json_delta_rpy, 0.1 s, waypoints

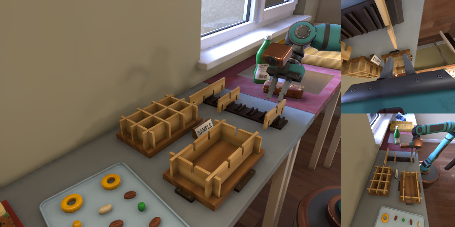R 373 357 1089, -10 58 -81, -99 -17 0, 27. Camera -42 1106 1488, 70 -51 -50, -60 -80 -4

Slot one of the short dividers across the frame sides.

{"arm": {"position": {"x": 9.2, "y": -34.0, "z": -12.3}, "rotation": {"roll": 0.1, "pitch": -0.2, "yaw": 0.5}}}
